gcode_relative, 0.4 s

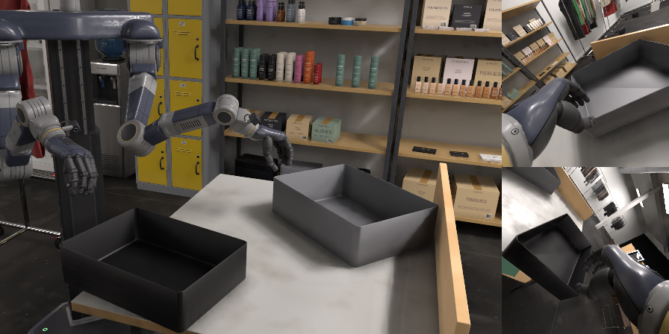R 542 -79 196, 36 -4 -93, 74 62 26, 32, tips 15 23 125, 21 69 125, 4 70 126, -12 71 121, -27 72 109. L 512 502 179, 23 24 -94, 7 -97 -23, 31, tips 15 -24 125, 21 -70 125, 4 -70 125, -12 -70 122, -28 -73 109. Camera 1714 -223 654, -84 43 -33, 45 89 3

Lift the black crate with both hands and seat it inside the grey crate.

T1 G91 G1 X-10.4 Y-3.2 Z1.5 A0.0 B0.0 C0.0 S31.5
T2 G91 G1 X18.4 Y7.5 Z-19.3 A1.2 B-0.6 C0.0 S31.4
